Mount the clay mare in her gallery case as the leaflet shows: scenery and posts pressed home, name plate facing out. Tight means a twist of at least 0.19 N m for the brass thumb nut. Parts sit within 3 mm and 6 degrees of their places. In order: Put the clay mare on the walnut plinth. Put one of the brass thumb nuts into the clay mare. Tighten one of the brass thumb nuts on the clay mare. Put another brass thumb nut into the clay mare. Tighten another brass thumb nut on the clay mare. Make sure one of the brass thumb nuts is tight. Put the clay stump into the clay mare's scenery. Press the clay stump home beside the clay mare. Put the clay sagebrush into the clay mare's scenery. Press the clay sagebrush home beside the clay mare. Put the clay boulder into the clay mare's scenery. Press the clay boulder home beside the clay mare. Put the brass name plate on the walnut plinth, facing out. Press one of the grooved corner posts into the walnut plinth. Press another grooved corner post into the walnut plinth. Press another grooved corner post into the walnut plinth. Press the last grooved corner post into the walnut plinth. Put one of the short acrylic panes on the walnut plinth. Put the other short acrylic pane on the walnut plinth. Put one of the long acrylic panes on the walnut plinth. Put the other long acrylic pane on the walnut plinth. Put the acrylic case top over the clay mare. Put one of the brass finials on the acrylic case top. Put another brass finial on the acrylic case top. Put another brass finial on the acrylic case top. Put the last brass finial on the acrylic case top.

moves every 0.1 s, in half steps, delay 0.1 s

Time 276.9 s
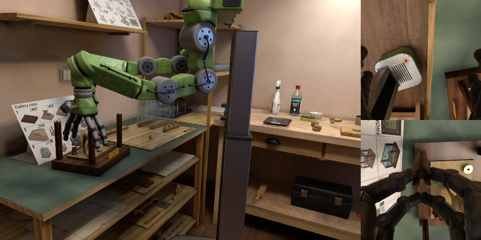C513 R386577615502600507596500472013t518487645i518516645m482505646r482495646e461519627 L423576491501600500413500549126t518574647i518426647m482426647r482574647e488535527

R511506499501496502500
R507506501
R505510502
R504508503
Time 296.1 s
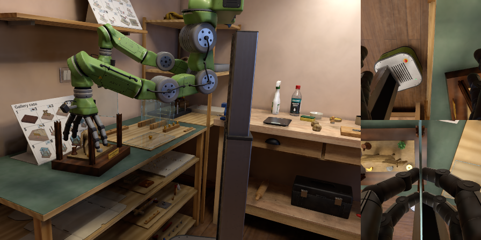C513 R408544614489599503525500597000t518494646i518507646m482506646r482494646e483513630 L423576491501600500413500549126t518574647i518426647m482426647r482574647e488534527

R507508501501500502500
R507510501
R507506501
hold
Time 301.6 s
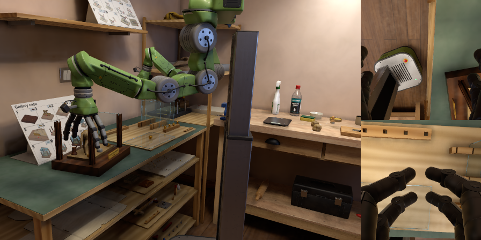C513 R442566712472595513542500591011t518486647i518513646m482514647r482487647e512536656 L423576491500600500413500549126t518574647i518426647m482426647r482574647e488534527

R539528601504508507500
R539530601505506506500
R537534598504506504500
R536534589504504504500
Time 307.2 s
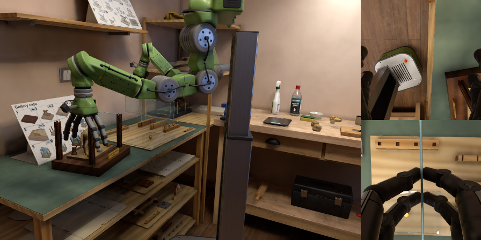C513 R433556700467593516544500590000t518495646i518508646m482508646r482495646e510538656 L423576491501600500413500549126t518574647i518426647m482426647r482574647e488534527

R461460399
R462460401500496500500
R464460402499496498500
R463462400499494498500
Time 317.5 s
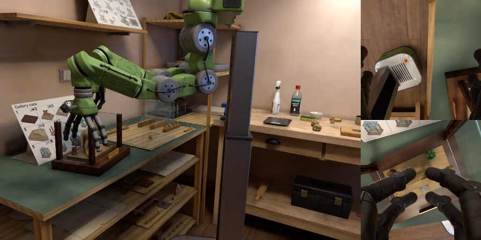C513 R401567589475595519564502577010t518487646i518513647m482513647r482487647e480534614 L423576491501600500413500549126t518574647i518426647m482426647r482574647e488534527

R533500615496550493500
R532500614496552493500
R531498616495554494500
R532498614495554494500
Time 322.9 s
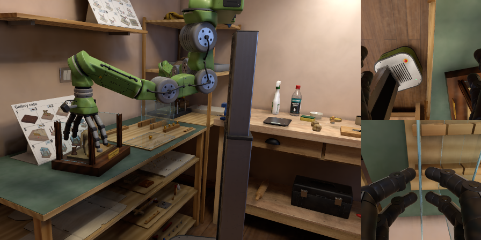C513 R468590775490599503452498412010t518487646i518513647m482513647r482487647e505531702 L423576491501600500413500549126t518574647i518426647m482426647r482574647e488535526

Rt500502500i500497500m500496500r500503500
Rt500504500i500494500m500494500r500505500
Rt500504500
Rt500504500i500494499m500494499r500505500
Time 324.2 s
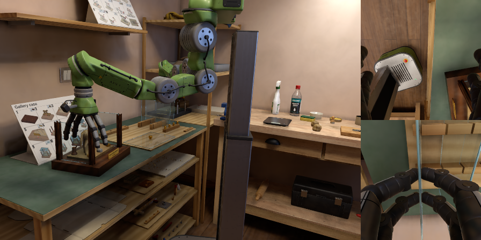C513 R468587775489599503452498412000t518493646i518506646m482506646r482493646e505531702 L423576491501600500413500549126t518574647i518426647m482426647r482574647e488535526

R503440496
R504436498
R502436499
R501438497
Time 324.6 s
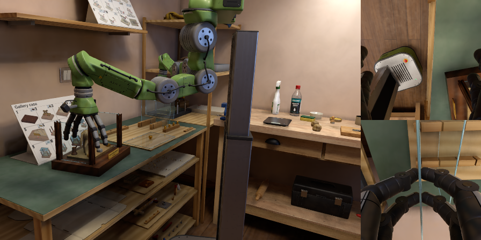C513 R468574775489599504452498412000t518493646i518506646m482506646r482493646e505525702 L423576491501600500413500549126t518574647i518426647m482426647r482574647e488535526

R501436497
R501434497
R500430496
R497418486500494500500
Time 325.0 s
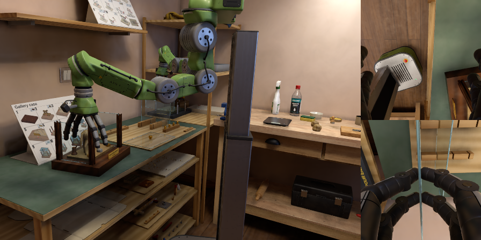C513 R468563775489599504452498412000t518493646i518506646m482506646r482493646e504520703 L423576491501600500413500549126t518574647i518426647m482426647r482574647e488535526

R491404473503486501500
R479404454505482502500
R470416435506478504500
R462430419509476504500
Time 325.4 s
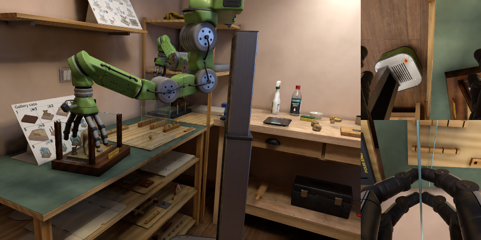C513 R465544769488599506460501408000t518493646i518506646m482506646r482493646e503512701 L423576491501600500413500549126t518574647i518426647m482426647r482574647e488535526

R454444409512474505500
R452460403513470507500
R448470401513468509500e505500421 Le498502501
R447478399514468511500e504516427 Le497500499
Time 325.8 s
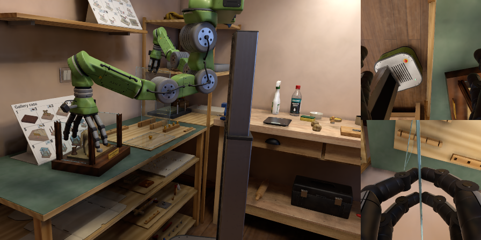C513 R454533747480597513482509402000t518493646i518506646m482506646r482493646e503511683 L423576491501600500413501549126t518574647i518426647m482426647r482574647e488535526

R446482400515468513500
R446490402515466513500
R445488402514464515500
R443492403514464515500
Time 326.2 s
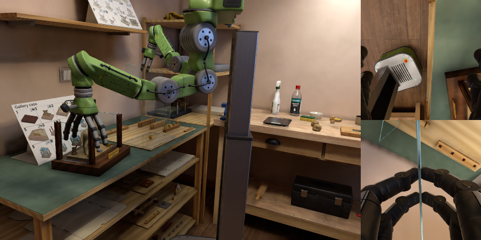C513 R444531730469593518501519402000t518493646i518506646m482506646r482493646e504517673 L423576491500600500413500549126t518574647i518426647m482426647r482574647e488535526

R442492402512464514500
R440494402511464513500
R439494405509464513500
R440494407507466510500
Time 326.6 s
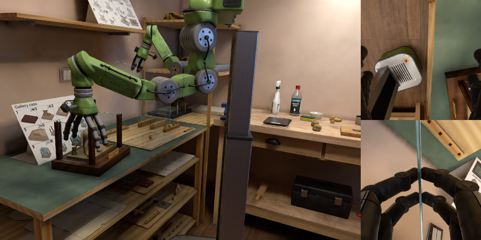C513 R431529709456588517523529407000t518493646i518506646m482506646r482493646e504524664 L423576491501600500413500549126t518574647i518426647m482426647r482574647e488535527

R440494407506466508500
R442492406503466505500
R442492406501468502500
R444492405501470497500
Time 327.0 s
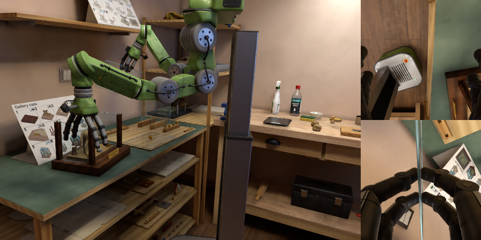C513 R418528689449586509543534416000t518493646i518506646m482506646r482493646e501527658 L423576491501600500413500549126t518574647i518426647m482426647r482574647e488535526

R446494404500470496500
R451494402498470492500
R454494400498472487500
R460494397499474485500e443478475 Le497498499
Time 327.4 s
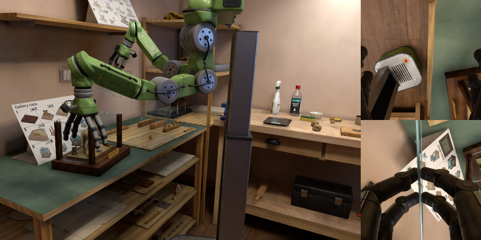C513 R406527666454589497564530429000t518493646i518506646m482506646r482493646e491521652 L423576491501600500413500549126t518574647i518426647m482426647r482574647e488535527

R465496394498476483500e444478472
R471498394498476483500
R480498392499476480500
R492502390499476480500
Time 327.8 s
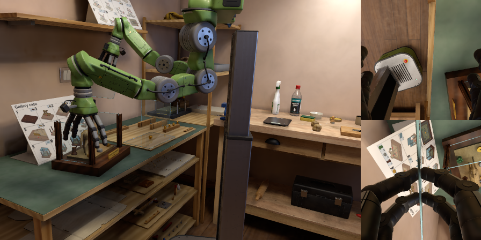C513 R400527646466594491577522440000t518493646i518506646m482506646r482493646e483517647 L423576491501600500413500549126t518574647i518426647m482426647r482574647e488535527

R503502389502478481500
R512506389502480481500
R519506390500480482500
R527508393501480484500
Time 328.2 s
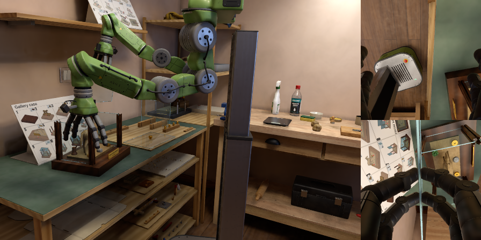C513 R401529622482598489588510453000t518493646i518506646m482506646r482493646e479508638 L423576491501600500413500549126t518574647i518426647m482426647r482574647e488535527

R532508394502480486500
R536510397504482489500t500520488i500471482
R540510397503482492500
R545512402501484493500
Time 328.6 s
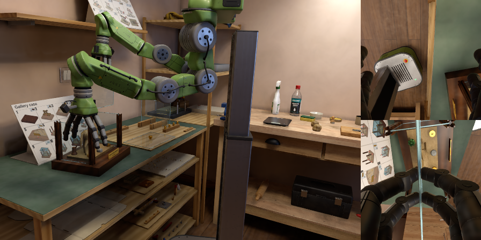C513 R408531600493599490594503466000t518493645i518506646m482506646r482493646e478503628 L423576491501600500413500549126t518574647i518426647m482426647r482574647e488535527

R546512408500486496500
R541512426499492498500
R535510445e514506475
R525508465e510502484
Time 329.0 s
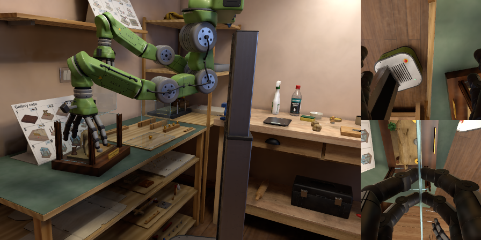C513 R417535580497599490596500473000t518493645i518506646m482506646r482493646e482505618 L423576491501600500413500549126t518574647i518426647m482426647r482574647e488535527

R516504479e504504489
R509502491e499506494
Re498502496
hold
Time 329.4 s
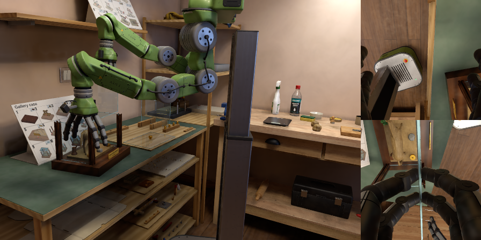C513 R419535577497599490596500473000t518493645i518506646m482506646r482493646e483505617 L423576491501600500413500549126t518574647i518426647m482426647r482574647e488535527

R504498503
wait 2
R504498504
R504498507
hold
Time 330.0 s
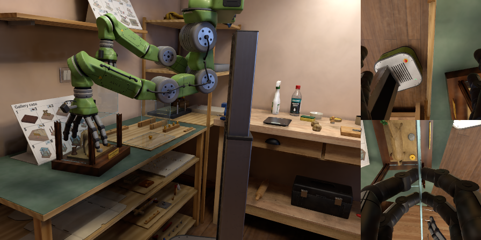C513 R419536577497599490596500473000t518493645i518506646m482506646r482493646e483505617 L423576491501600500413500549126t518574647i518426647m482426647r482574647e488535527

hold
R504498503
hold
R504500500
R506502499504500498500
R507506496505500497500
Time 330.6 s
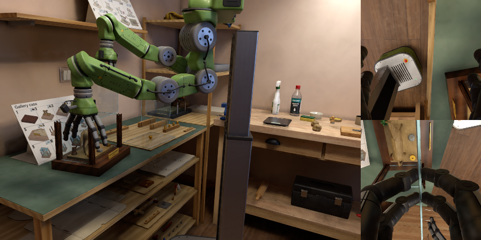C513 R419536578497599490596500473000t518493645i518506646m482506646r482493646e484506617 L423576491501600500413500549126t518574647i518426647m482426647r482574647e488535527

R505506497
R504510500
R504510503
R504510504
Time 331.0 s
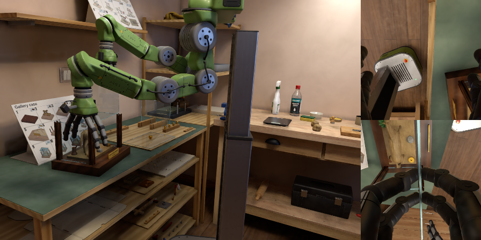C513 R420538577498600492596500473000t518493645i518506646m482506646r482493646e483506616 L423576491501600500413500549126t518574647i518426647m482426647r482574647e488535527

R504508503
R504508503e499504498
R504508503e502500499
R504510503e502500499
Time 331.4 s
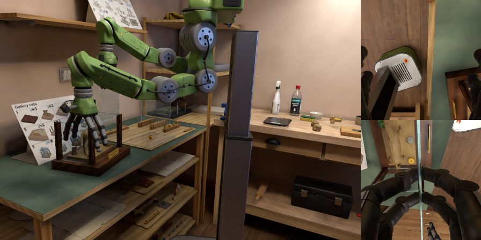C513 R420540577498600492596500473000t518493645i518506646m482506646r482493646e484508617 L423576491501600500413500549126t518574647i518426647m482426647r482574647e488535527

R503508501e499504498
R502506499e498506496
R502504499e497504495
R502504499e499502498
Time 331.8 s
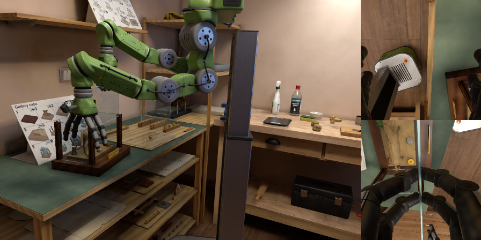C513 R420542577498600492596499473000t518493645i518506646m482506646r482493646e484508617 L423576491501600500413500549126t518574647i518426647m482426647r482574647e488535527

R503504501498500501500
R504506504496500502500
R505508506
R504508509498500501500
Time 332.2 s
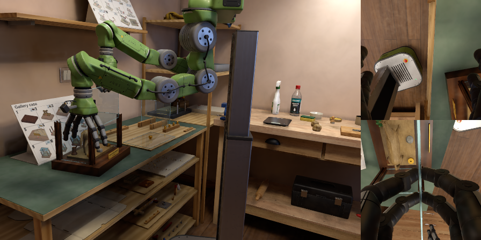C513 R420544577498600491596500473000t518493645i518506646m482506646r482493646e485510617 L423576491501600500413500549126t518574647i518426647m482426647r482574647e488535527

R504508507498500501500
R504508507
R504506504
hold
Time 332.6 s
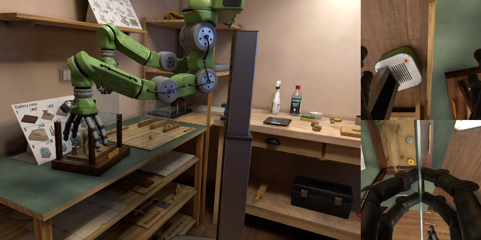C513 R420546578497599490596500473000t518493645i518506646m482506646r482493646e485512618 L423576491501600500413500549126t518574647i518426647m482426647r482574647e488535527

hold
hold
R504514503
R504532503e503516501
R504552503e507526505
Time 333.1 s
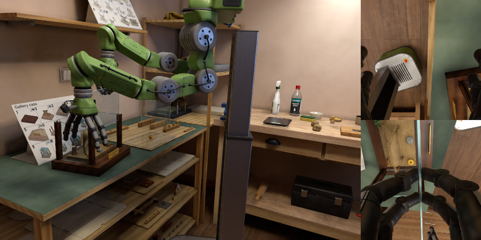C513 R420547578497599490596500473000t518493645i518506646m482506646r482493646e486513618 L423576491501600500413500549126t518574647i518426647m482426647r482574647e488535527

R503562501
R504572503
R502572504
R504572503
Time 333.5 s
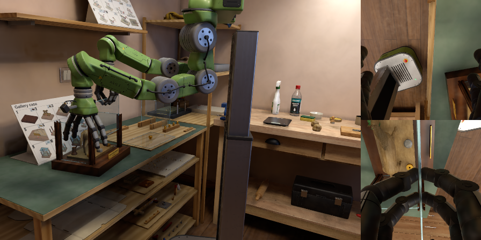C513 R420562578498599490596500474000t518493645i518506646m482506646r482493646e487523619 L423576491501600500413500549126t518574647i518426647m482426647r482574647e488535527

R504570503
R504566503
R504558503
R504542503
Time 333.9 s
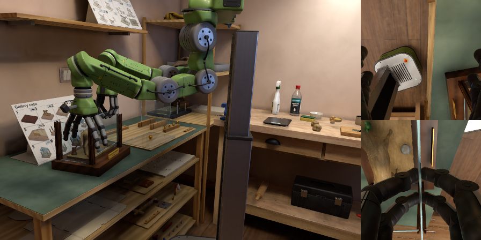C513 R420576578498599490596500474000t518493645i518506646m482506646r482493646e488529620 L423576491501600500413500549126t518574647i518426647m482426647r482574647e488535527

R504526503t500515492i500478488m500477488r500524487
R504512503t500505498i500492497m500492497r500509497
Rt500499500i500501500m500501500r500499500
Rt500499500r500499500
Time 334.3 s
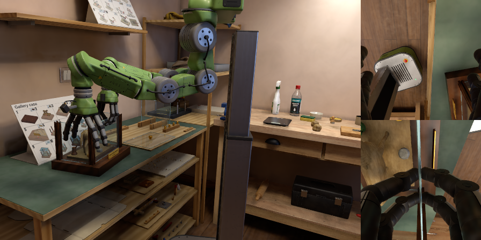C513 R420582578498599490596500473000t518493646i518506646m482506646r482493646e489533620 L423576491501600500413500549126t518574647i518426647m482426647r482574647e488535527

Rt500499499i500502499m500501499r500499499
Rt500498499i500502499m500502499r500499499
Ri500502500m500502500r500498500
Rt500498500m500502500r500498500
Rt500501500r500499500
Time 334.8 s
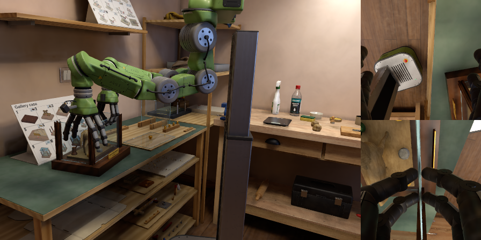C513 R420582578497599490596500473005t518489645i518510646m482509646r482489646e489533620 L423576491501600500413500549126t518574647i518426647m482426647r482574647e488535527

Rt500500501i500503500m500503500r500498500
R501498502t500499501
hold
hold
Rt500499500
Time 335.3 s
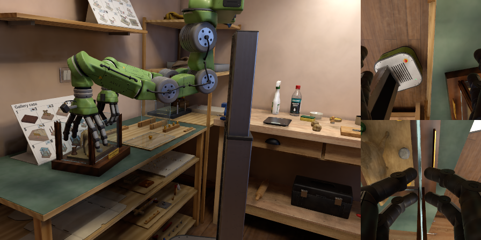C513 R420582578497599490596500473008t518488646i518512646m482512646r482488646e489533620 L423576491501600500413500549126t518574647i518426647m482426647r482574647e488535527

hold
R504490503
R504472503
R502462504t500499500i500501500m500501500r500499500
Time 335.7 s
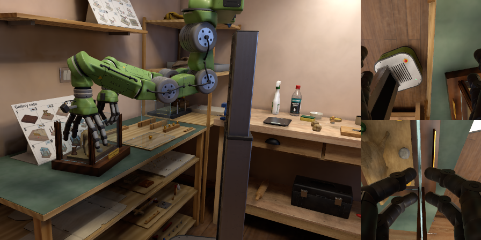C513 R420581578497599490596500474009t518487646i518512646m482512646r482487646e489533620 L423576491501600500413500549126t518574647i518426647m482426647r482574647e488535527

R502460508
R504466525
R506472553
R508476579500504500500
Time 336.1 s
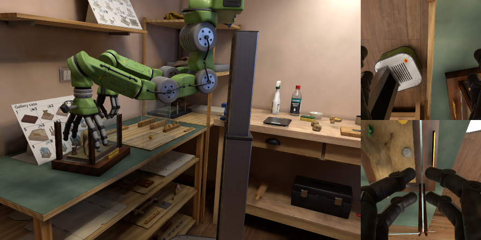C513 R420574581497599490596500474011t518487646i518513646m482513646r482487646e489530621 L423576491501600500413500549126t518574647i518426647m482426647r482574647e488535527

R509476598500512500500
R512476610502520499500
R513478612502524499500
R516484613503528496500
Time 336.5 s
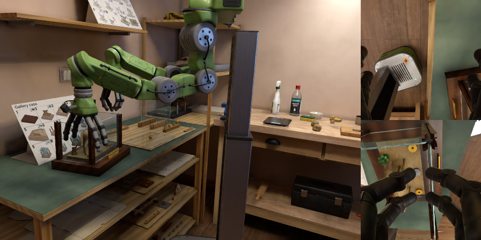C513 R422569602496599490593500464011t518487646i518513646m482513646r482487646e494529629 L423576491501600500413500549126t518574647i518426647m482426647r482574647e488535527

R516488613503530496500
R519492614503532496500e521504534
R519494614504532498500
R520498613504534498500
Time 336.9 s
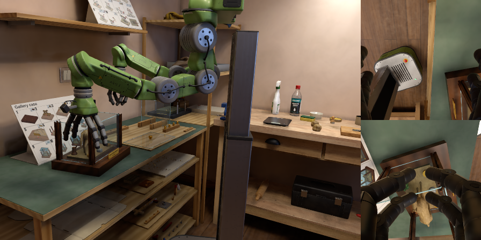C513 R425566627495600492582500442011t518487646i518513646m482513646r482486646e501530639 L423576491501600500413500549126t518574647i518426647m482426647r482574647e488535526

R523500614503536496500
R525504613503536496500
R525506613501536497500
R527508612501538497500
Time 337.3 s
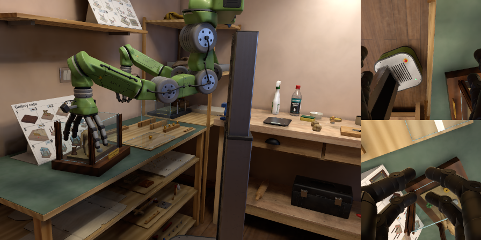C513 R428567648494600494567499426011t518487646i518513646m482513646r482486646e504530644 L423576491501600500413500549126t518574647i518426647m482426647r482574647e488535526

R529510611503540496500
R530510610504540498500
R530510610504538498500
R532510609503538496500
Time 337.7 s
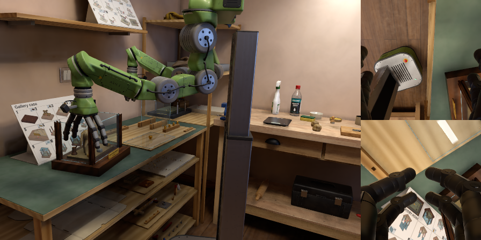C513 R433569671494600496544499410011t518487646i518513646m482513646r482486646e506531649 L423576491501600500413500549126t518574647i518426647m482426647r482574647e488535526

R534510608503540496500
R533510606503540496500
R535510606503538496500
R539510606504536498500
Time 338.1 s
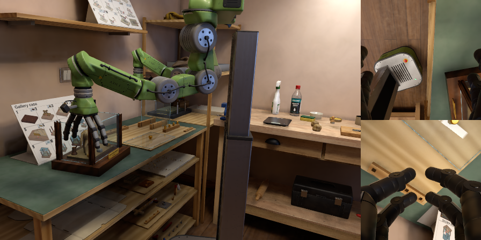C513 R440571696496600498514498401011t518487646i518513646m482513646r482486646e504532658 L423576491500600500413500549126t518574647i518426647m482426647r482574647e488535526

R542510606502536499500
R543508604501536497500
R545506603503536496500
R548506601504534498500
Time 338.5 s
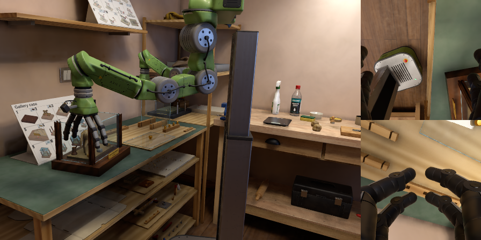C513 R448573718498600499488499401011t518487646i518513646m482513646r482486646e503533668 L423576491500600500413500549126t518574647i518426647m482426647r482574647e488535526

R550504600502532499500
R552502599501530497500
R554500598501528497500
R556500595502526499500
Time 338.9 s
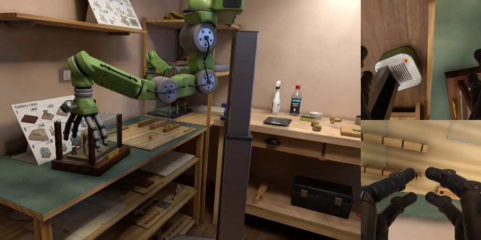C513 R458574740499600499466499406011t518487646i518513646m482513646r482486646e503531680 L423576491500600500413500549126t518574647i518426647m482426647r482574647e488535526

R556500590504524498500
R551498580504518498500
R544498565502512499500
R532496547
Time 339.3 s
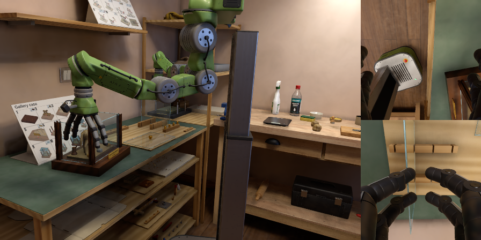C513 R468574755500600499454499411011t518487646i518513646m482513646r482486646e504529689 L423576491500600500413500549126t518574647i518426647m482426647r482574647e488535526

R521496530503502501500
R512496514
hold
hold
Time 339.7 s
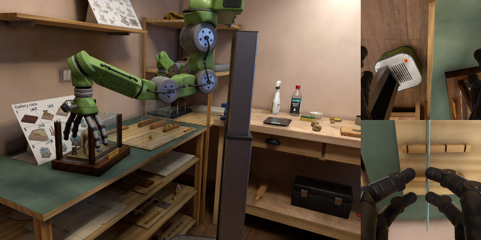C513 R471574761500600500452500412011t518487646i518513646m482513646r482486646e505527694 L423576491501600500413500549126t518574647i518426647m482426647r482574647e488535526

R501498497
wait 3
R500498496
hold
R500498496
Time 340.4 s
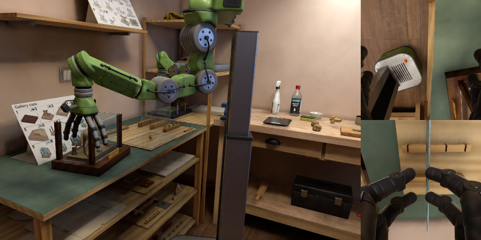C513 R471574761500600500453500412011t518487646i518513646m482513646r482486646e505528693 L423576491501600500413500549126t518574647i518426647m482426647r482574647e488535527

hold
hold
hold
B502507500
